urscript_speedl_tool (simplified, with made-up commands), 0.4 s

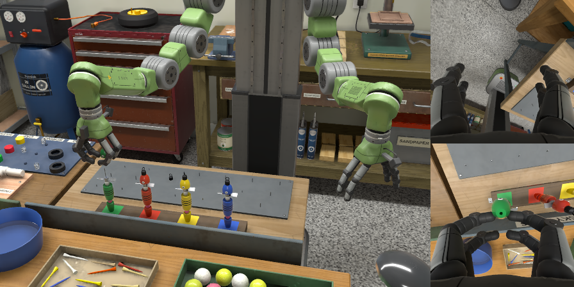R -345 677 1089, 0 100 1, 94 0 -34, 17, tips 18 -17 131, 18 16 131, -18 14 130, -18 -13 130. L 392 709 985, 1 100 0, -95 1 -31, 126, tips 18 74 147, 18 -74 147, -18 -74 147, -18 74 147. Base. Camera 871, -1 50 87, 100 2 0

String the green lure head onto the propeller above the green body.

right: speedl(in_tool([-0.036, 0.024, 0.028, 0.01, 0.01, -0.13]), a=5)
right: rq_move(228)
right: set_thumb([0.000, 0.000, 0.000])
right: set_index([0.000, 0.000, 0.000])
right: set_middle([0.000, 0.000, 0.000])
right: set_ring([0.000, 0.000, 0.000])
left: speedl(in_tool([0.000, 0.000, 0.000, 0.00, 0.00, 0.00]), a=5)
left: rq_move(0)
left: set_thumb([0.000, 0.000, 0.000])
left: set_index([0.000, 0.000, 0.000])
left: set_middle([0.000, 0.000, 0.000])
left: set_ring([0.000, 0.000, 0.000])
set_base([0.000, 0.000, 0.000])
